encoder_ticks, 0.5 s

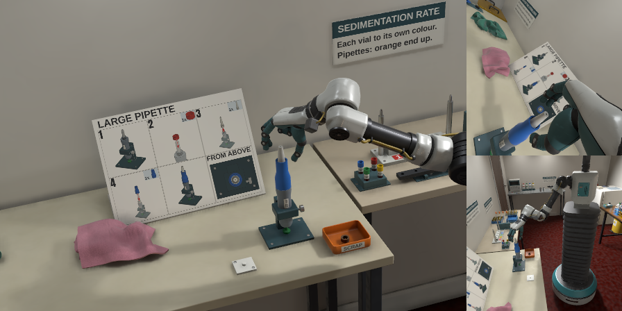R joints 13 29 106 3 -72 30, 525 -429 1054, 24 -14 -96, 87 -40 28, 57, tips 15 12 124, 24 83 125, 7 84 125, -10 42 62, -22 40 56. Torso joints 454. Base. Camera 384 1064 1910, 15 -86 -50, -99 -12 -10
2199,2376,3258,2080,1229,2394,57,15,12,124,24,83,125,7,84,125,-10,42,62,-22,40,56,454,0,0,2048

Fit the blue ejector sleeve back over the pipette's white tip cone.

2172,2460,3432,2129,1099,2467,60,15,10,124,24,85,125,7,85,125,-10,41,66,-21,39,59,454,0,0,2048
